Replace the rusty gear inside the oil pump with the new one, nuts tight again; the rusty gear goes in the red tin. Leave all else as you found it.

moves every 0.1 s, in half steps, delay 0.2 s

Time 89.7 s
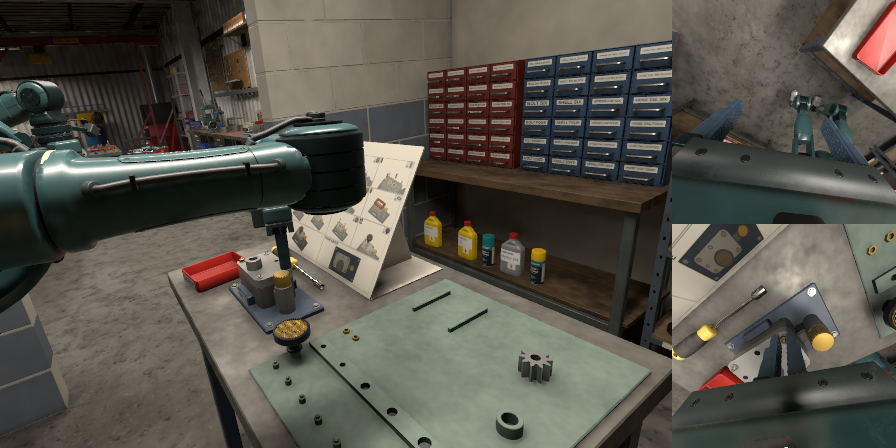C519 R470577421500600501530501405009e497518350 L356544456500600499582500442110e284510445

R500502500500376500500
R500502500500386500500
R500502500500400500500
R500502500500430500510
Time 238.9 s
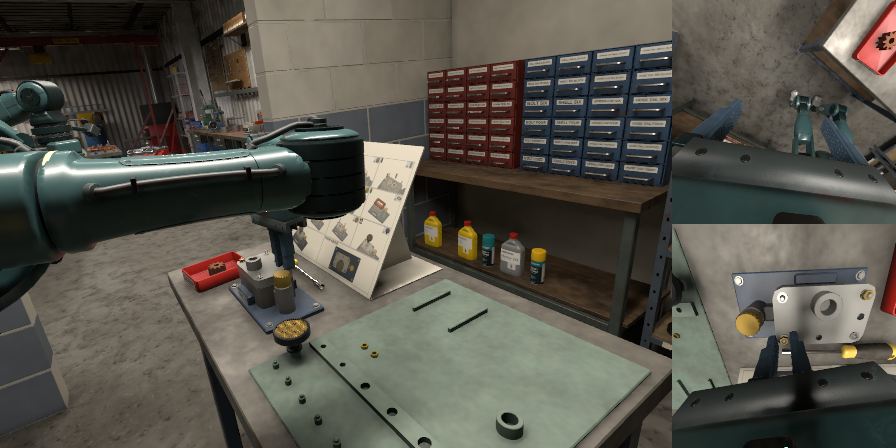C519 R470577420500600500424500565017e497519350 L356544456500600499582500442110e284509445

R500500500500376500500
R500498500500378500500
R500500500500378500500
R500500500500376500500
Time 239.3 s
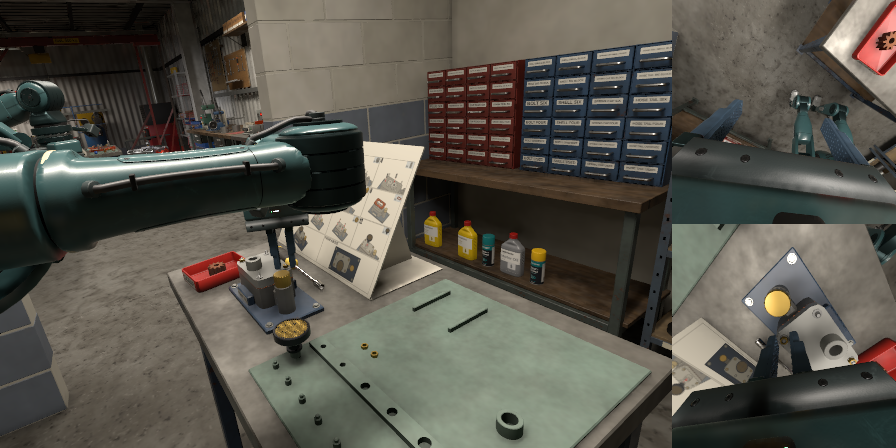C519 R470577420500600500402500481017e497518350 L356544456500600499582500442110e284510445

R500500500500376500500
R500500500500376500500
R500500500500376500500
R500500500498376500500e500494500
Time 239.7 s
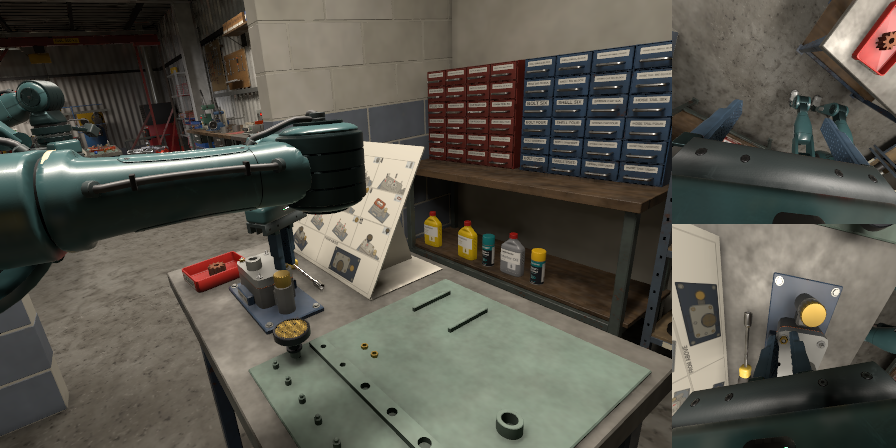C519 R470577420500600501453501412017e497518350 L356544456500600499582500442110e284510445

R500500500498376500500
R500500502500376500500
R500500500500376500500
R500500500500376500500
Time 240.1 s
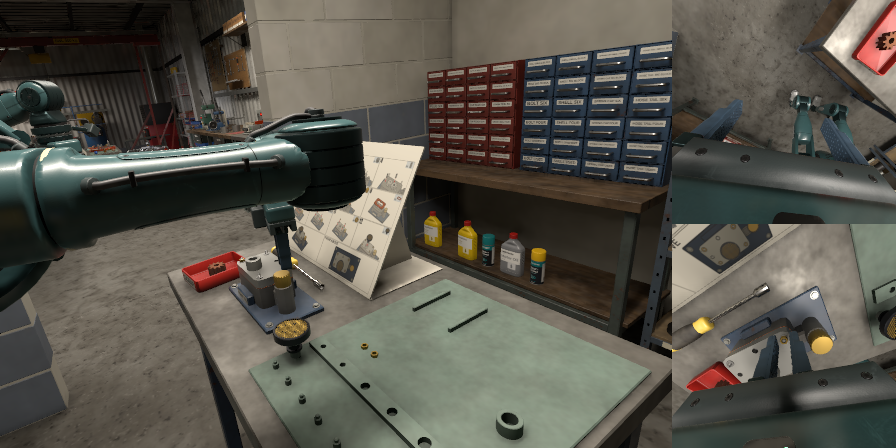C519 R470577420500600500540500408017e497517350 L356544456500600499582500442110e284509445

R500500500500376500500e500494500
R500500500500386500500
R500500500500402500500
R500500500500430500500
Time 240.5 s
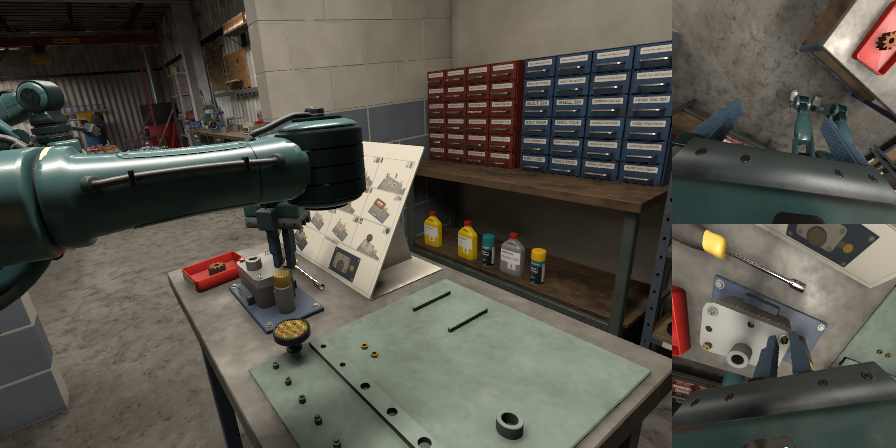C519 R470577421500600501596500474017e497517350 L356544456500600499582500442110e284509445

R500500500500466500500
hold
hold
R500500500500500500483
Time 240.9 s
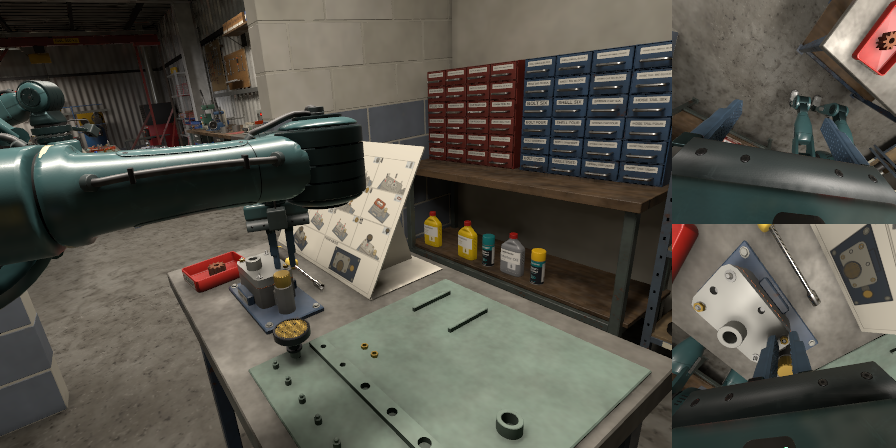C519 R470577421500600501599500515017e497517350 L356544456500600499582500442110e284509445

hold
hold
hold
R500500500500510500500
R500500500500550500500
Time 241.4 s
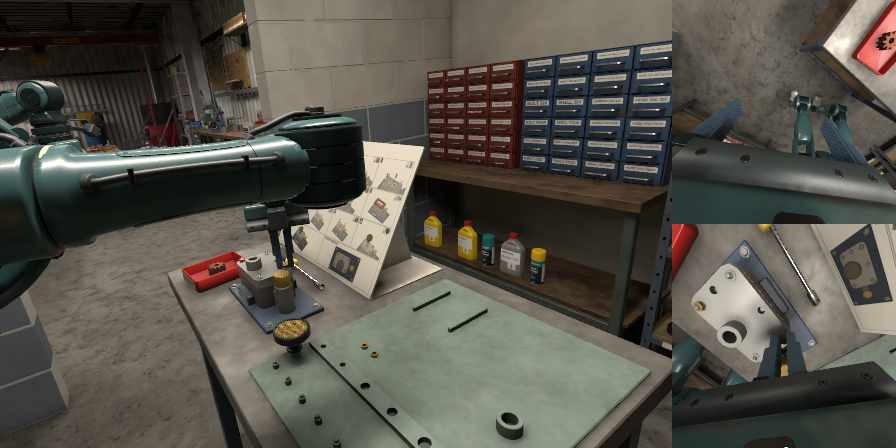C519 R470577421500600501599500515009e497517350 L356544456500600499582500442110e284509445

R500500500500594500500
R500500500500618500500
R500500500500624500500e500494502
R500500500500624500500
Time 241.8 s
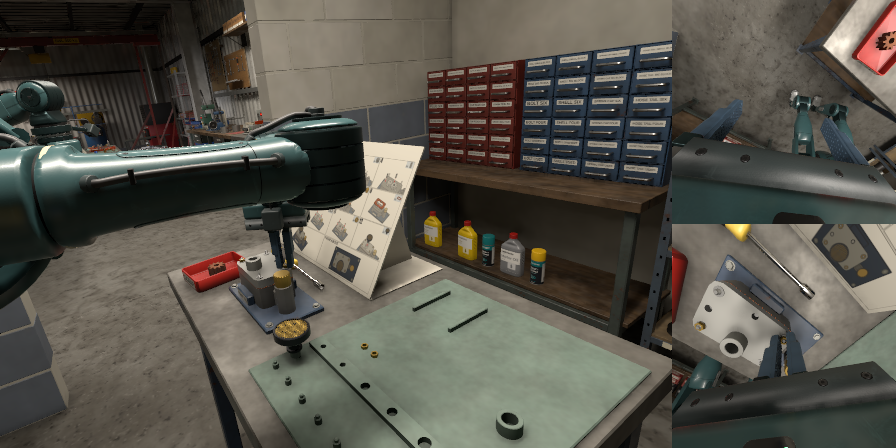C519 R470577421500600501598500480009e497517350 L356544456500600499582500442110e284509445

R500500500500624500500
R500500500500624500500
R500500500500624500500
R500500500500624500500
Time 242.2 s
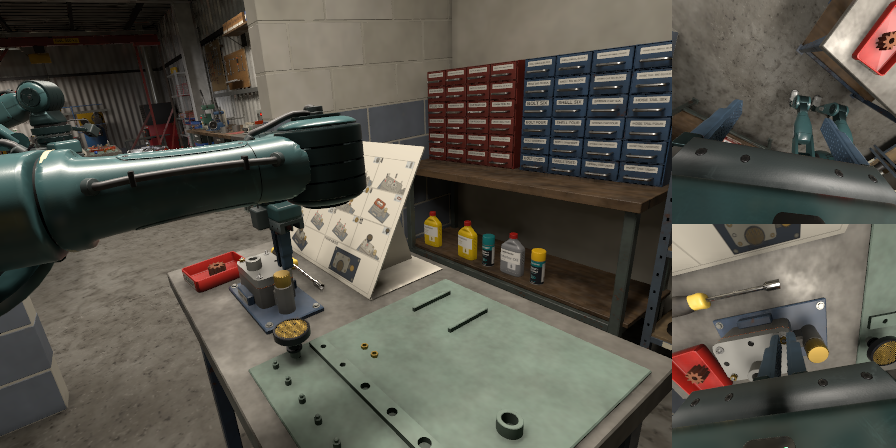C519 R470577421500600501546500411009e497517350 L356544456500600499582500442110e284510445

R500500500500624500500
R500500500500624500500
R500500500500622500500
R500500500502624500500
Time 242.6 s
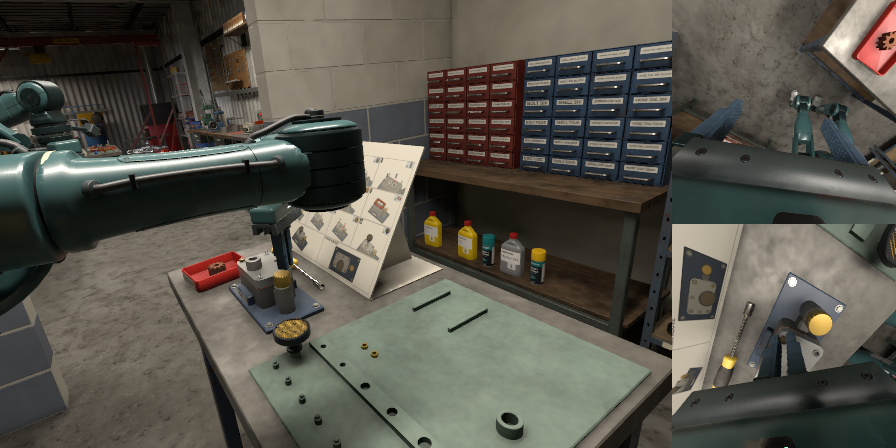C519 R470577420500600500459500409009e497517350 L356544456500600499582500442110e284510445

R500500500502624500500
R500500500500624500500
R500500500500624500500
R500498500500624500500e500496500
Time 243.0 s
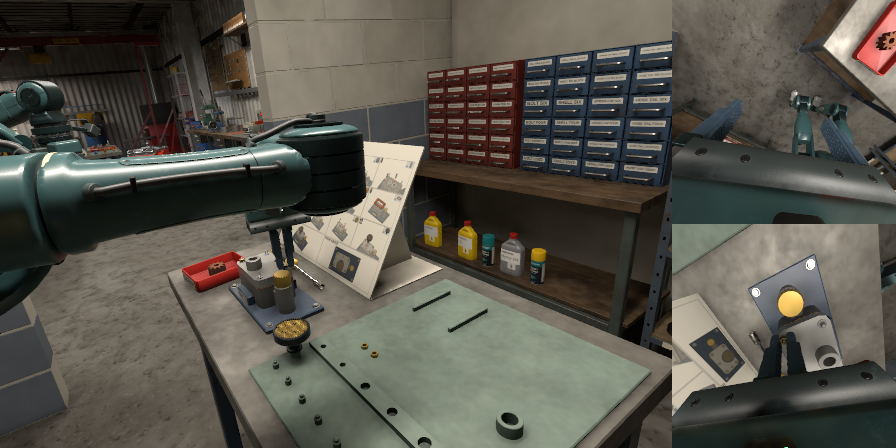C519 R470577420500600501403500475009e497518350 L356544456500600499582500442110e284510445

R500498500500624500500
R500498500500624500500
R500498500500624500500
R500498500500624500500
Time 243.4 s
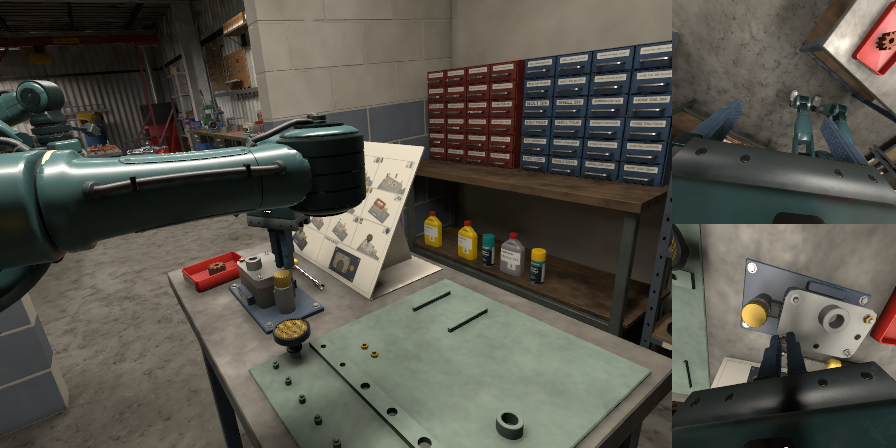C519 R470577420500600501420500560009e497518350 L356544456500600499582500442110e284509445

R500498500500620500500
R500498500500608500500
R500498500500588500510
R500498500500552500508
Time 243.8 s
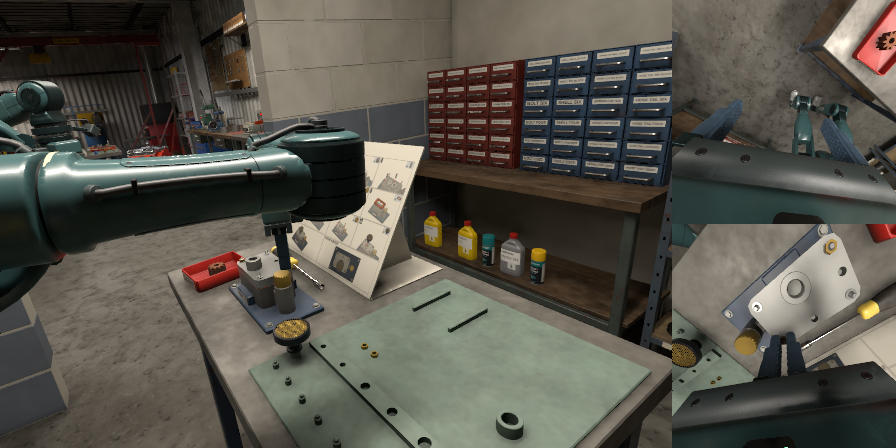C519 R470577421500600501496499600009e497520350 L356544456500600499582500442110e284509445

hold
hold
R500502500500492500500
R500502500500450500500
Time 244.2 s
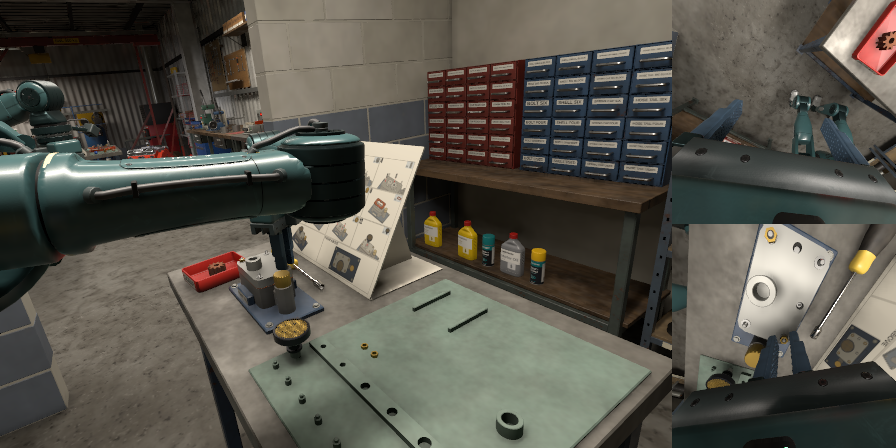C519 R470577421500600501537499593017e497520350 L356544456500600499582500442110e284509445

R500500500500404500500e500490502
R500500500500382500500
R500500500500376500500
R500500500500376500500
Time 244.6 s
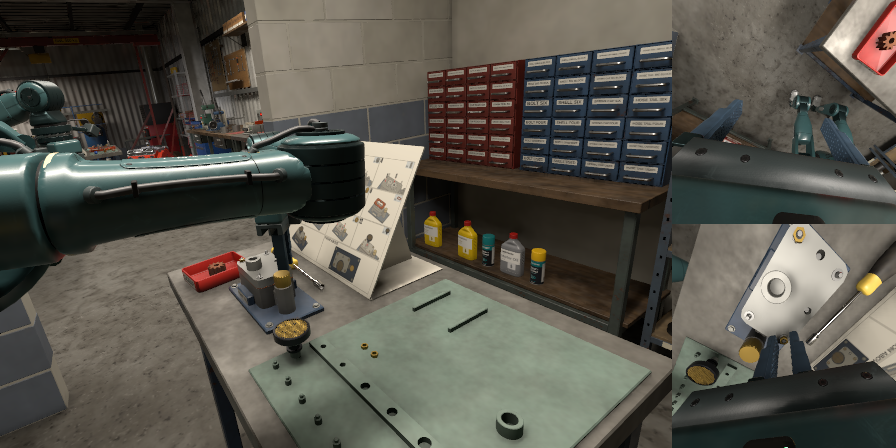C519 R470577421500600501504499600017e497520350 L356544456500600499582500442110e284509445

R500498500500376500500
R500498500500376500500
R500500500500376500500
R500500500500376500500
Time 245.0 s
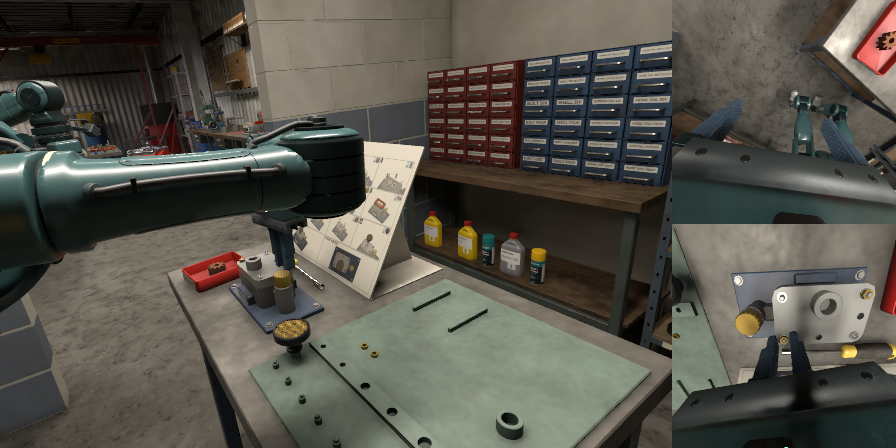C519 R470577421500600500424500565017e497519350 L356544456500600499582500442110e284509445

R500500500500376500500e500488502
R500500500500376500500
R500500500500376500500
R500500500500376500500
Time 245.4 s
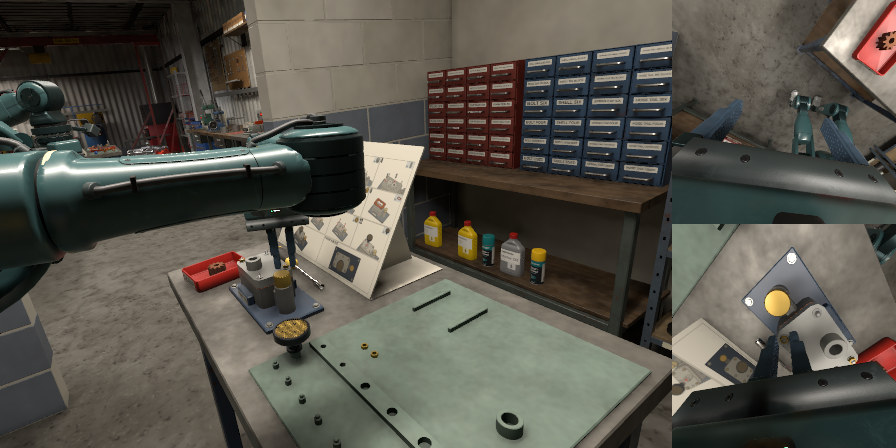C519 R470577421500600500402500481017e497518350 L356544456500600499582500442110e284510445

R500500500500378500500
R500500500500376500500
R500500500500376500500
R500500500500376500500
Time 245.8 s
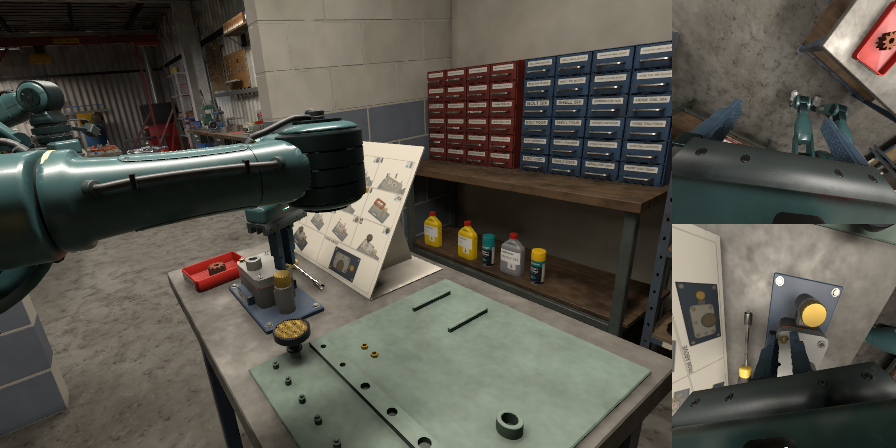C519 R470577421500600500453500412017e497517350 L356544456500600499582500442110e284510445

R500500500500376500500e500494500
R500500500500376500500
R500500500500376500500
R500502500498378500500
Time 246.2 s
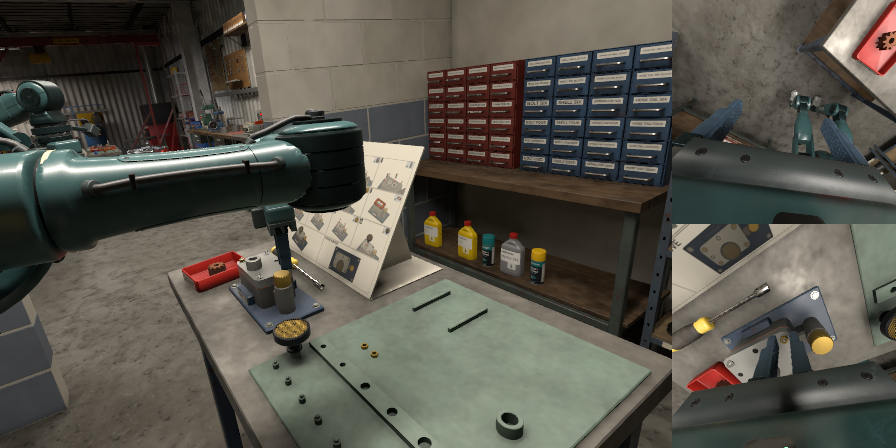C519 R470577421500600501540501408017e497517350 L356544456500600499582500442110e284509445

R500500500498380500500
R500500500500392500500
R500500500500412500500
R500500500500448500500
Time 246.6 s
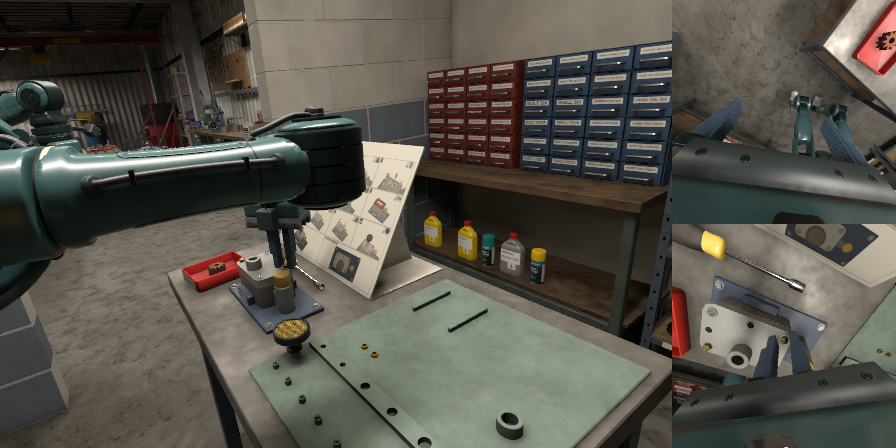C519 R470577421500600500596500473017e497517350 L356544456500600499582500442110e284509445

hold
hold
hold
R500500500500500500483
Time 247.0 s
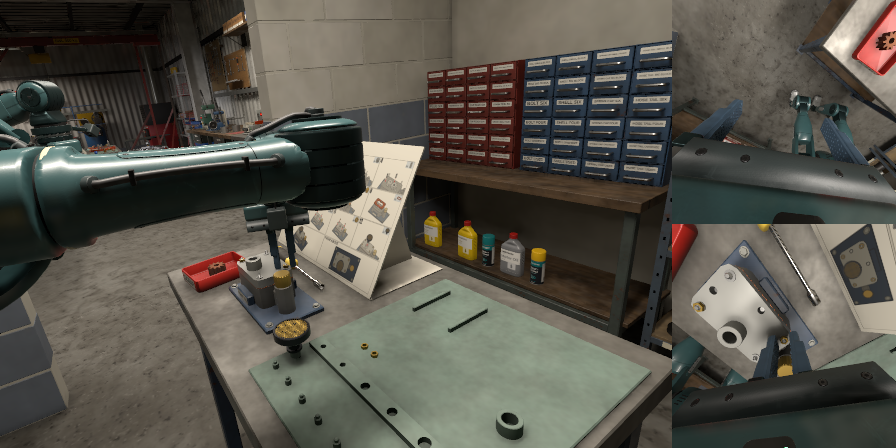C519 R470577421500600500599500514017e497517350 L356544456500600499582500442110e284509445

hold
hold
hold
R500500500500526500500
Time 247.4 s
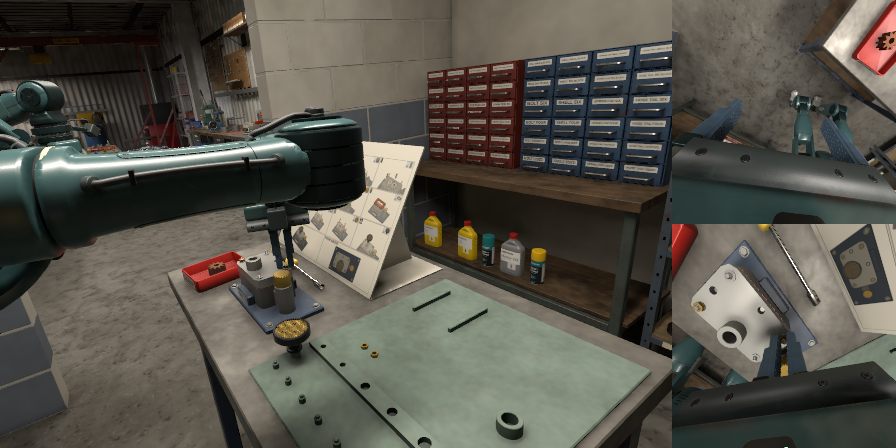C519 R470577421500600500599500514009e497517350 L356544456500600499582500442110e284509445

R500500500500574500500e500492502
R500500500500610500500
R500500500500622500500
R500500500500624500500
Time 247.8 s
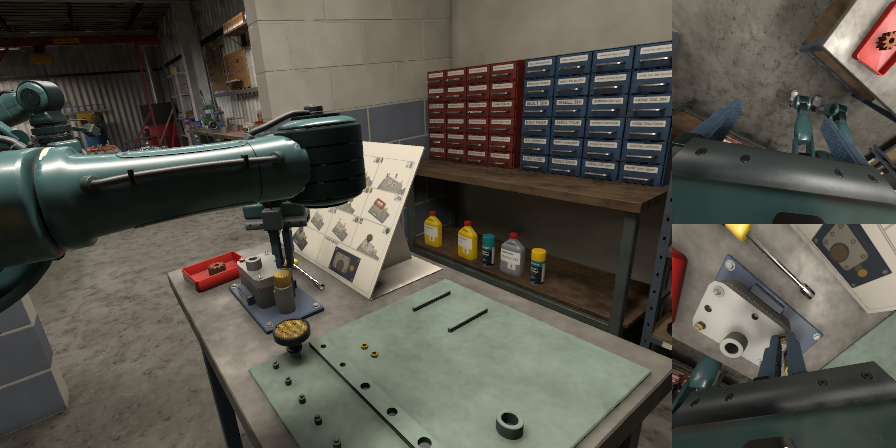C519 R470577421500600500598500480009e497516350 L356544456500600499582500442110e284509445

R500500500500624500500
R500500500500624500500
R500500500500624500500
R500500500500624500500
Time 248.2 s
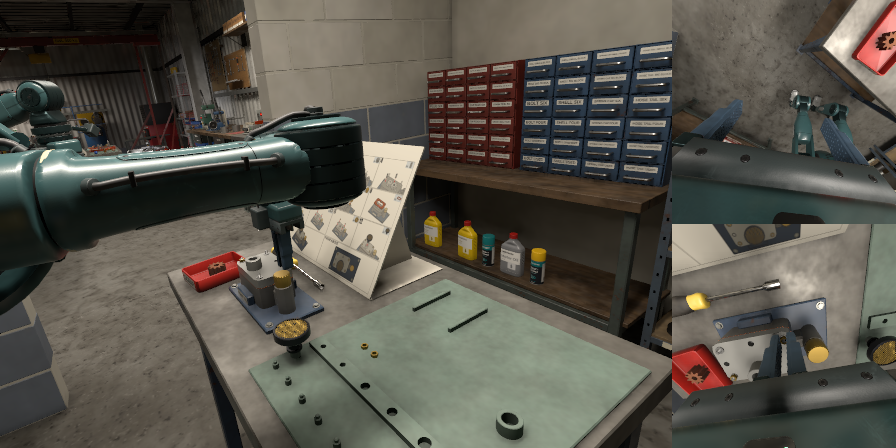C519 R470577421500600500546500411009e497517350 L356544456500600499582500442110e284510445

R500500500500624500500
R500500500500624500500
R500500500500624498500
R500500500500624498500
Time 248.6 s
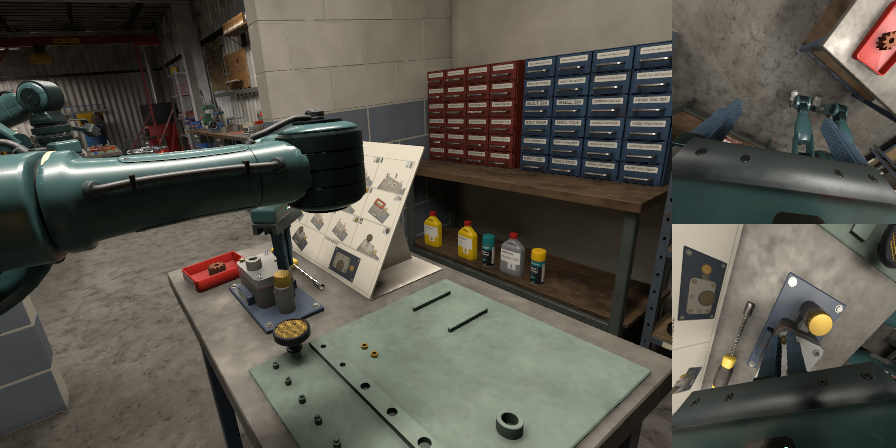C519 R470577420500600500459500409009e497518350 L356544456500600499582500442110e284510445

R500500500500624500500
R500500500502624500500e500498500
R500500500502624500500
R500500500500624500500
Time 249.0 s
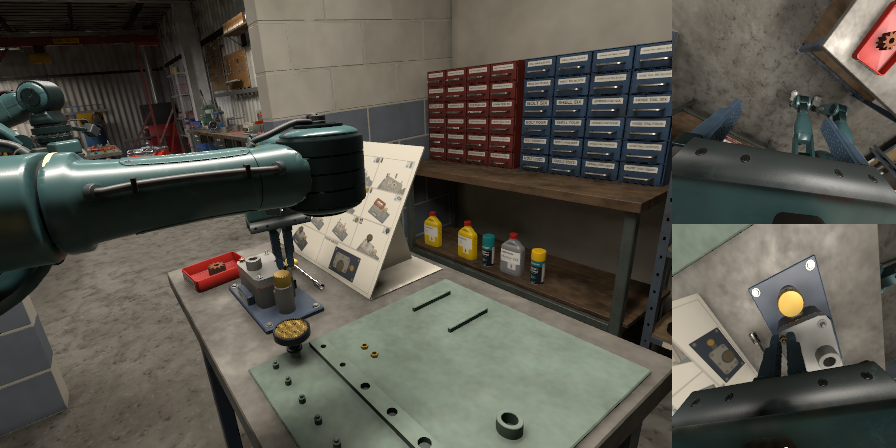C519 R470577420500600500403500475009e497519350 L356544456500600499582500442110e284510445

R500500500500624500500
R500500500500624500500
R500500500500624500500
R500500500500624500500
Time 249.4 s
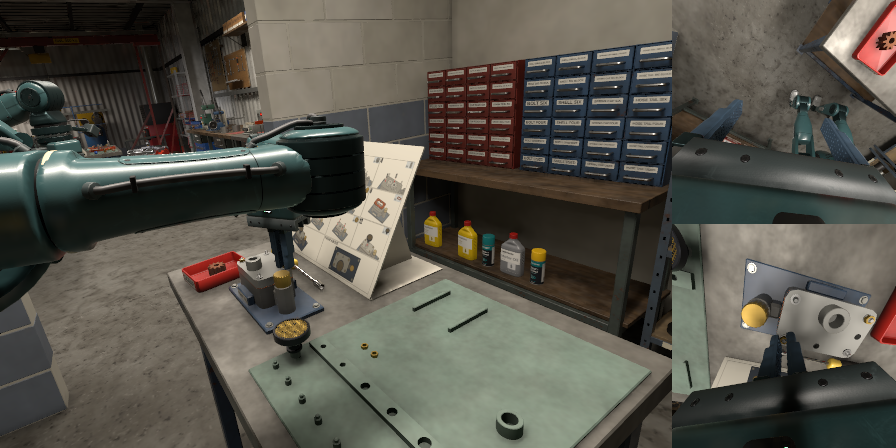C519 R470577420500600501420500560009e497519350 L356544456500600499582500442110e284509445

R500500500500624500500
R500500500500614500500e500500500
R500500500500600500500
R500500500500570500510
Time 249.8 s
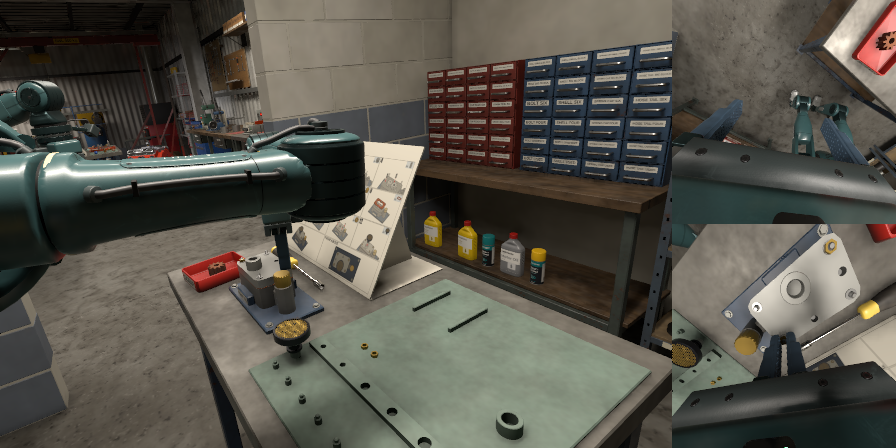C519 R470577421500600501497499600009e497520350 L356544456500600499582500442110e284509445

R500500500500534500508
hold
hold
R500500500500472500500
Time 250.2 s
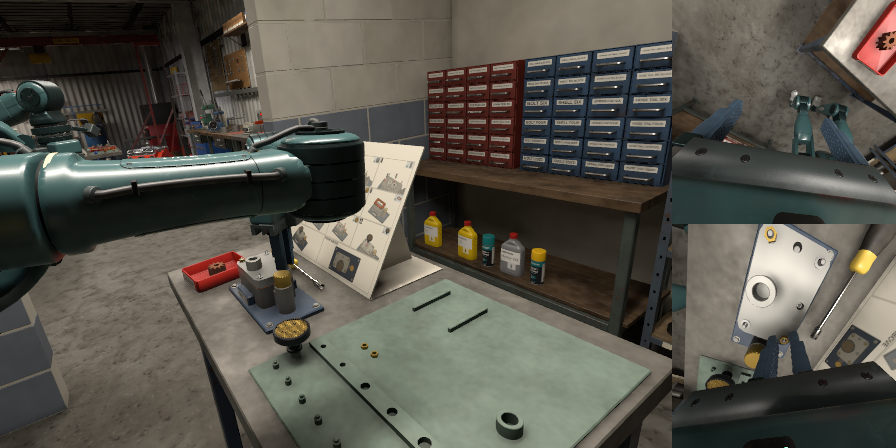C519 R470577421500600501538499593017e497520350 L356544456500600499582500442110e284509445

R500500500500424500500
R500500500500390500500
R500500500500378500500
R500500500500376500500e500490502
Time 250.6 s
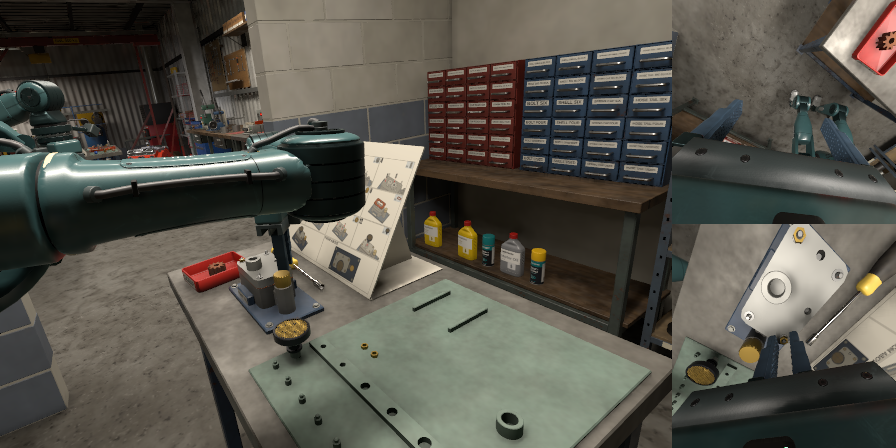C519 R470577421500600501503499600017e497520350 L356544456500600499582500442110e284509445

R500500500500376500500
R500500500500376500500
R500500500500376500500
R500500500500376500500
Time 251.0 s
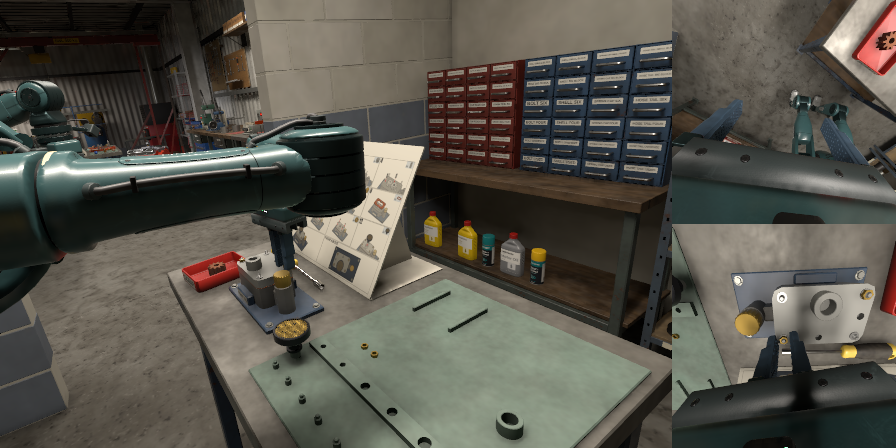C519 R470577421500600501424500565017e497519350 L356544456500600499582500442110e284510445

R500500500500376500500
R500500500500376500500
R500500500500376500500e500494500
R500500500500376500500
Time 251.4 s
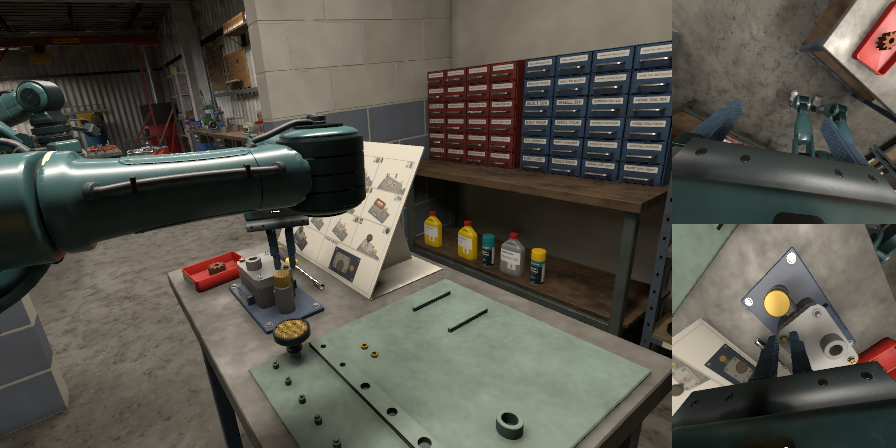C519 R470577421500600500402500481017e497519350 L356544456500600499582500442110e284509445

R500500500500376500500
R500502500500376500500
R500500500500376500500
R500500500500378500500
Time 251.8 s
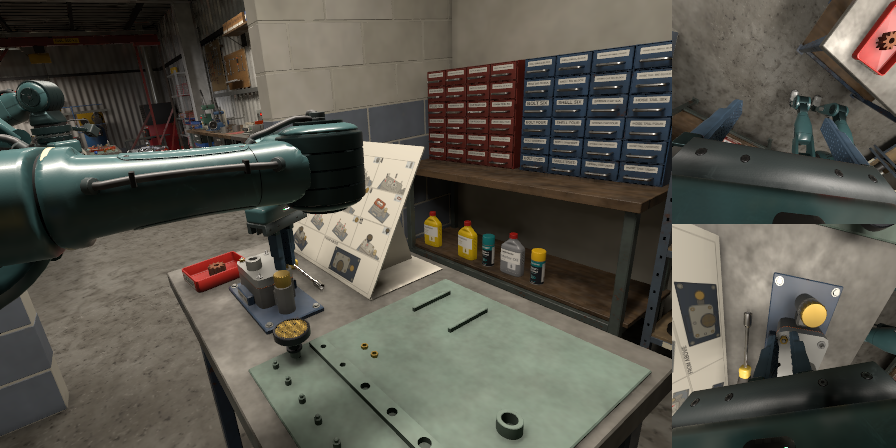C519 R470577420500600500453500412017e497518350 L356544456500600499582500442110e284509445

R500500500500376500500e500490502
R500500500500376500500
R500498500500376500500
R500498500500378500500
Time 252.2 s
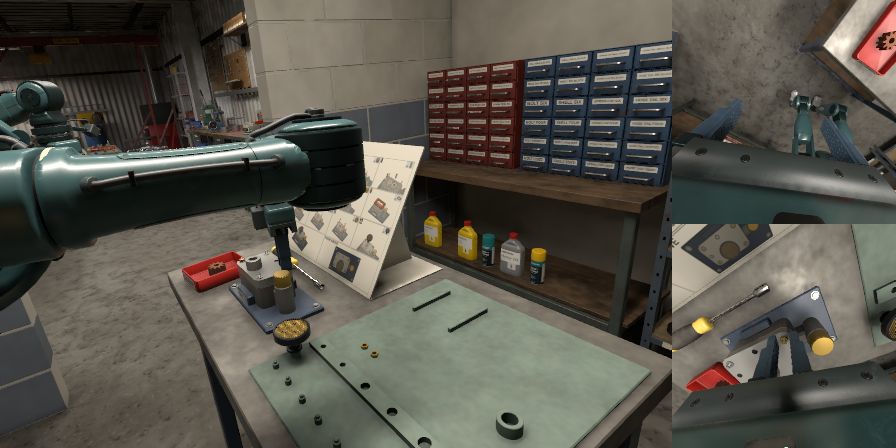C519 R470578421500600501540500408017e497517350 L356544456500600499582500442110e284509445

R500500500498376500500
R500500500498384500500
R500500500500400500500
R500500500500430500500
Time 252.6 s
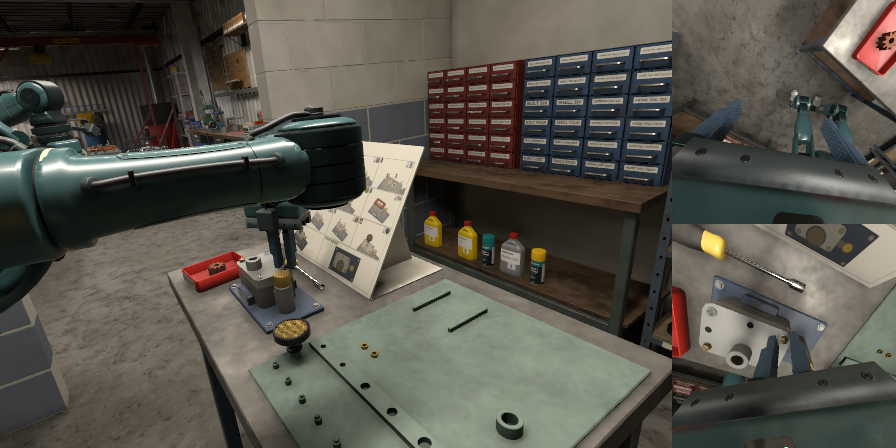C519 R470577421500600500596500474017e497517350 L356544456500600499582500442110e284510445

R500500500500466500500
hold
hold
R500500500500502500483
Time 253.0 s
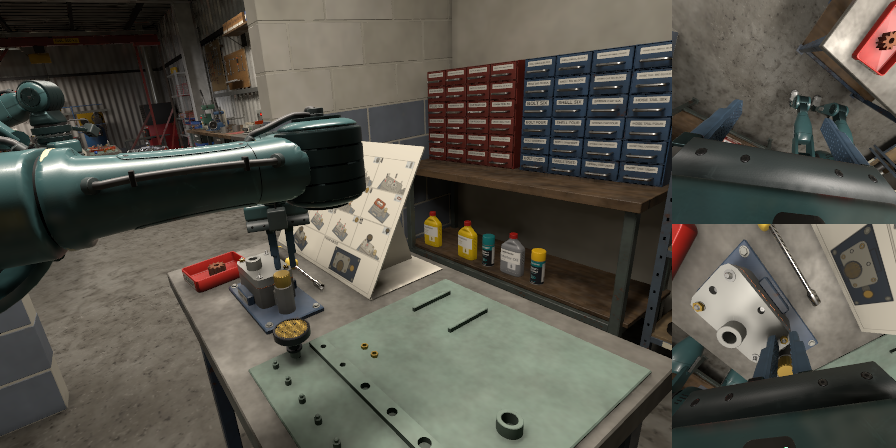C519 R470577421500600500599500515017e497517350 L356544456500600499582500442110e284510445

hold
hold
hold
R500500500500508500500
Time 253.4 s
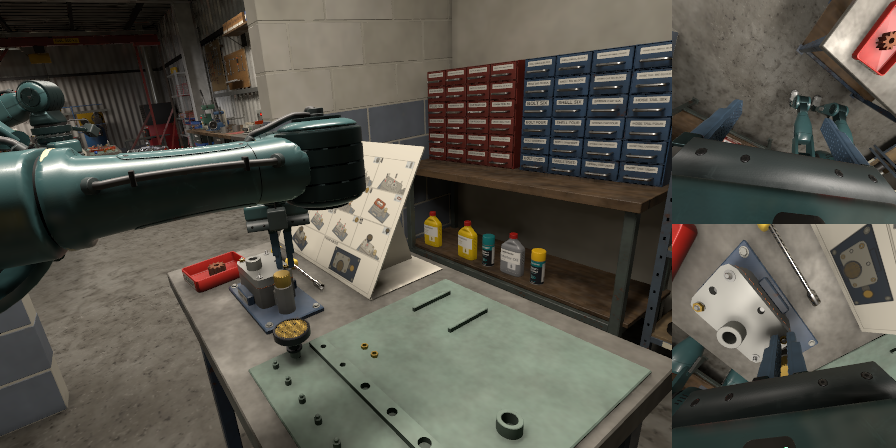C519 R470577421500600500599500514009e497517350 L356544456500600499582500442110e284510445

R500500500500550500500
R500500500500594500500e500498500
R500500500500618500500
R500502500500624500500
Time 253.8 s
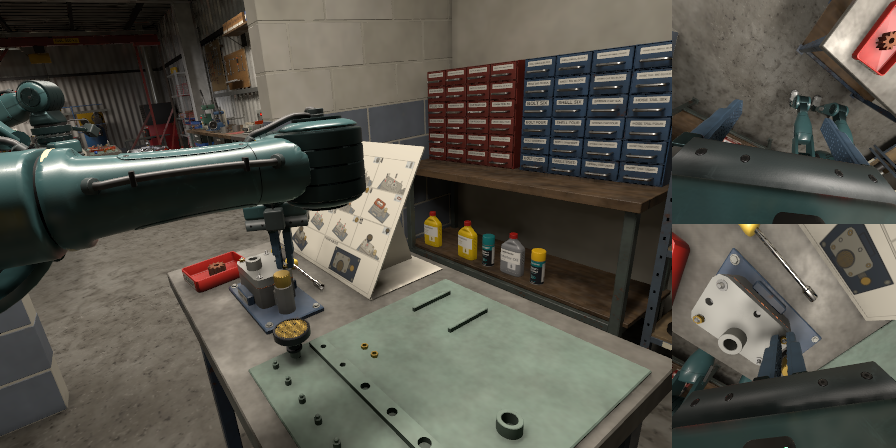C519 R470577421500600500600500490009e497517350 L356544456500600499582500442110e284510445

R500502500500624500500
R500502500500622500500
R500502500500624498500
R500502500500624500500e500498500
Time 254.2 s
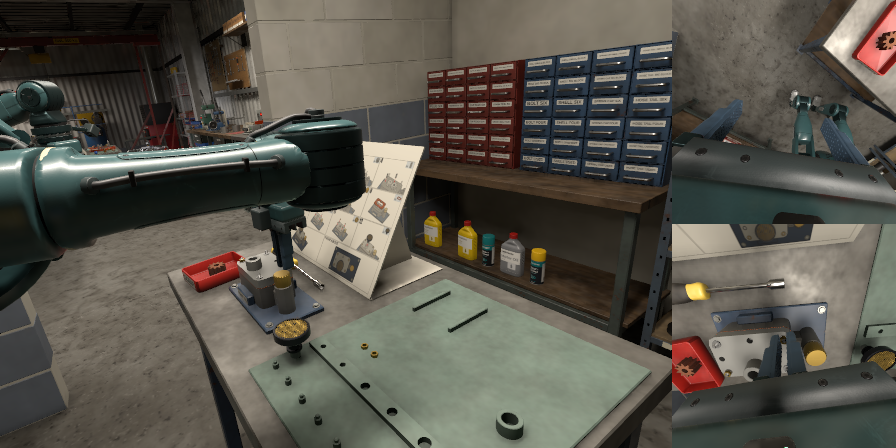C519 R470577421500600500555500417009e497517350 L356544456500600499582500442110e284509445

R500502500500624500500
R500502500500624500500
R500502500500624500500
R500502500500624500500
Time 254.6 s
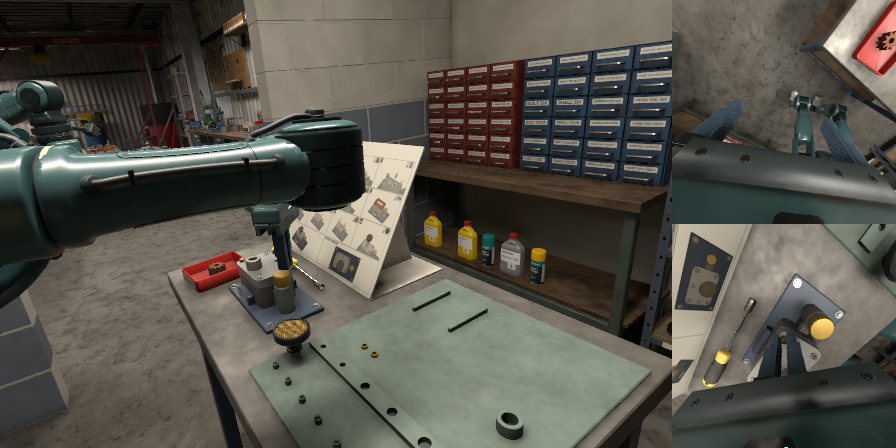C519 R470577420500600500469500405009e497517350 L356544456500600499582500442110e284509445

R500502500500624500500
R500502500500622498500
R500502500500622498500e500500500
R500502500500624500500
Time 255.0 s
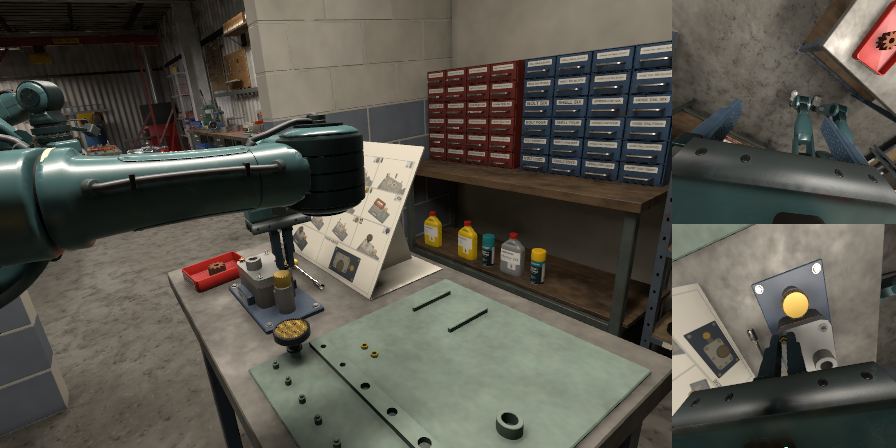C519 R470577420500600500406500465009e497518350 L356544456500600499582500442110e284509445

R500502500502626500500
R500502500500624500500
R500502500500624500500
R500502500500624500500e500496502
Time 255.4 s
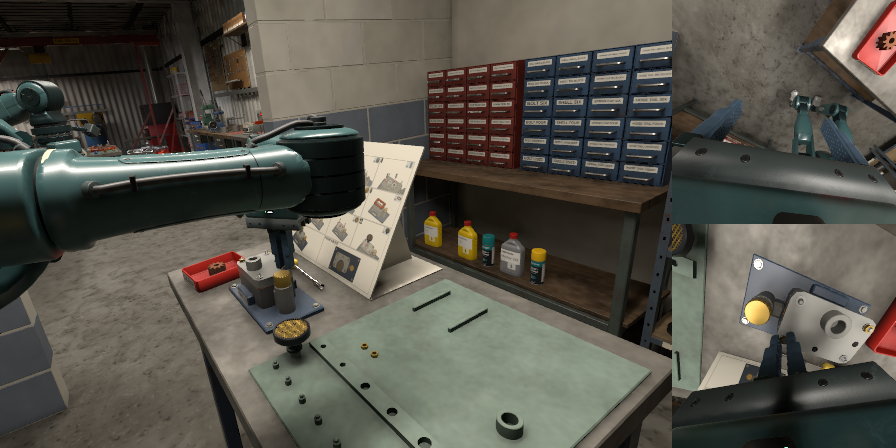C519 R470578420500600501414500551009e497519350 L356544456500600499582500442110e284509445

R500502500500624500500
R500502500500622500500
R500502500500610500500
R500502500500590500500
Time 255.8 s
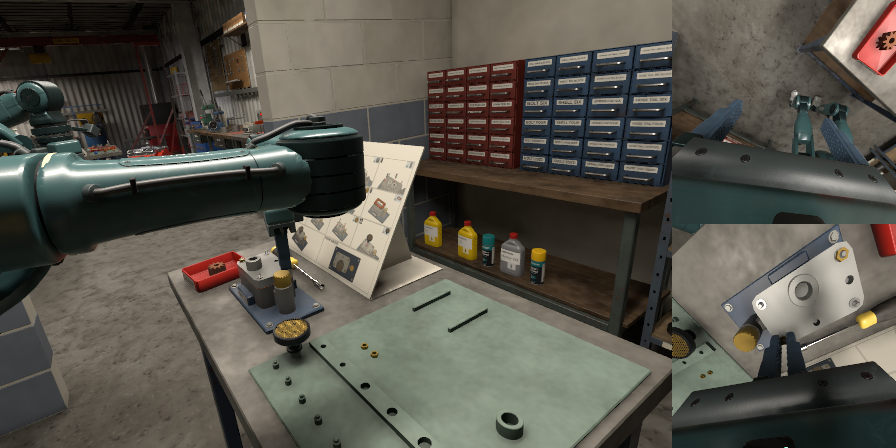C519 R470578420500600500485500599009e497519350 L356544456500600499582500442110e284510445

R500502500500554500500
hold
hold
hold
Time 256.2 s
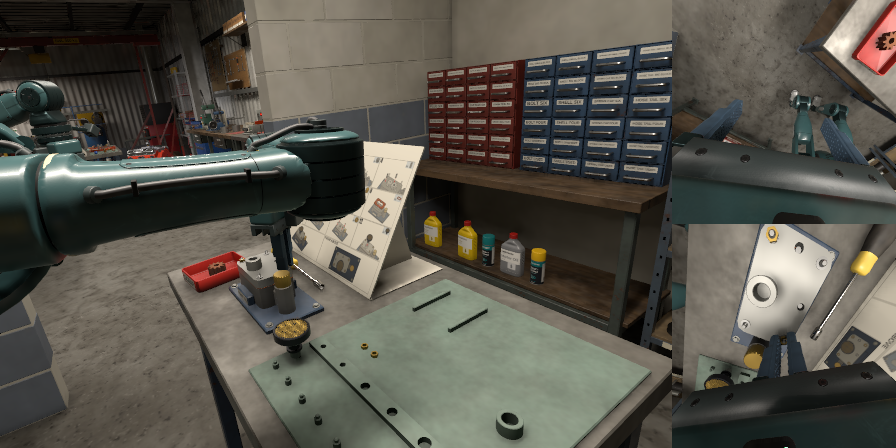C519 R470578421500600500537499593010e497520350 L356544456500600499582500442110e284510445

R500502500500500500510
R500502500500500500507
hold
hold
R500492500500490500500
